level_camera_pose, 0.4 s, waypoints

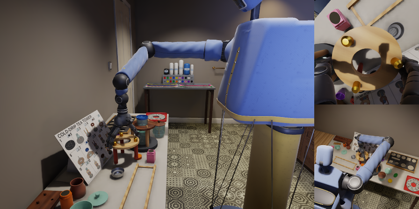R -202 529 1066, 0 100 0, -73 0 -68, 152, tips 0 -100 171, 15 100 171, -15 101 171. Base. Camera 661, 0 27 96, 100 1 0
R449632517500600500427500432152t500500500i500500500m500500500 B500500500

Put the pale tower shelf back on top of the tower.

R451608519499600500432500427152t500522508i500482507m500481508
